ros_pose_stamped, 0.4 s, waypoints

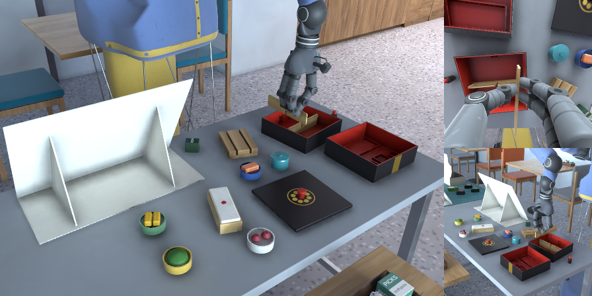R 714 -57 114, -3 -7 -100, -15 -99 7, 0, tips 0 -11 175, 15 9 178, -15 9 177. Camera 1361 -988 653, -61 60 -52, 70 71 0
pose: {position: {x: 0.7138, y: -0.0570, z: 0.1139}, orientation: {x: 0.996, y: -0.076, z: -0.012, w: 0.035}}
gripper: {position: 0.0000}
thumb: {thumb_x: 0.0000, thumb_y: -0.0110, thumb_z: 0.1754}
index: {index_x: 0.0152, index_y: 0.0091, index_z: 0.1775}
middle: {middle_x: -0.0152, middle_y: 0.0095, middle_z: 0.1771}

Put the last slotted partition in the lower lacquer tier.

pose: {position: {x: 0.7355, y: -0.0032, z: 0.1012}, orientation: {x: 0.999, y: -0.020, z: -0.007, w: 0.034}}
thumb: {thumb_x: 0.0000, thumb_y: 0.0117, thumb_z: 0.1633}
index: {index_x: 0.0152, index_y: -0.0092, index_z: 0.1690}
middle: {middle_x: -0.0152, middle_y: -0.0078, middle_z: 0.1697}
